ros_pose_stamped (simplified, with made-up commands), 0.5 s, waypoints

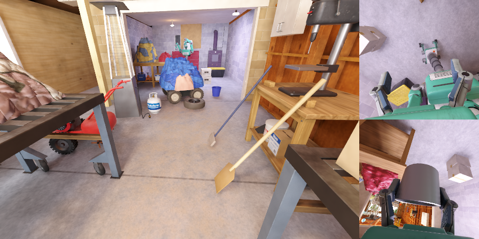R 527 -205 1297, 49 41 -77, -64 77 0, 80. L 438 183 1471, 0 0 -100, 0 -100 0, 116. Base. Camera 6506 3594 1344, -77 -48 -43, -52 85 -2
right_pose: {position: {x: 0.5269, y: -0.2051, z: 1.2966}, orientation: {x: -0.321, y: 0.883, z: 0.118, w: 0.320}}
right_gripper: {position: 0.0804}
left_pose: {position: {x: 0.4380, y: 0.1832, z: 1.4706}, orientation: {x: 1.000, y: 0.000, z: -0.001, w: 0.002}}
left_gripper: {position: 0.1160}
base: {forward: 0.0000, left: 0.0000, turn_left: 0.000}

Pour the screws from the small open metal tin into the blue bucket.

right_pose: {position: {x: 0.5268, y: -0.2056, z: 1.2968}, orientation: {x: -0.321, y: 0.883, z: 0.119, w: 0.321}}
right_gripper: {position: 0.0705}
left_pose: {position: {x: 0.4380, y: 0.1827, z: 1.4707}, orientation: {x: 1.000, y: 0.000, z: -0.001, w: 0.000}}
base: {forward: -0.0076, left: 0.0732, turn_left: 0.142}
